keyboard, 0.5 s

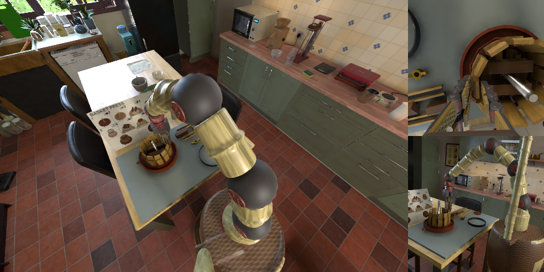R -232 748 476, 0 100 0, -92 0 -40, 19. Base. Camera 911, 0 82 57, 100 0 0

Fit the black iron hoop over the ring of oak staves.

> d6 r41 s1 z9
